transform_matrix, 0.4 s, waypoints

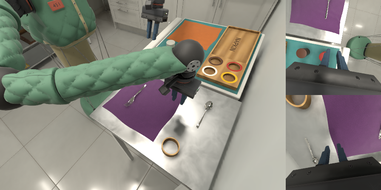R 911 -34 64, -2 0 -100, -100 -8 2, 24. L 635 142 151, 3 -34 -94, -100 -8 0, 22. Camera 1054 -334 532, -46 39 -80, 74 66 -10
right matrix: 0.080 -0.997 -0.015 0.911 -0.997 -0.080 -0.004 -0.034 0.003 0.016 -1.000 0.064; gripper: 0.024
left matrix: 0.080 -0.996 0.027 0.635 -0.938 -0.084 -0.336 0.142 0.337 0.002 -0.941 0.151; gripper: 0.022

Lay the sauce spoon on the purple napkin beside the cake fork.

right matrix: 0.081 -0.997 -0.003 1.015 -0.997 -0.081 -0.001 -0.012 0.001 0.003 -1.000 0.048
left matrix: 0.080 -0.996 0.026 0.635 -0.938 -0.084 -0.337 0.142 0.338 0.002 -0.941 0.152
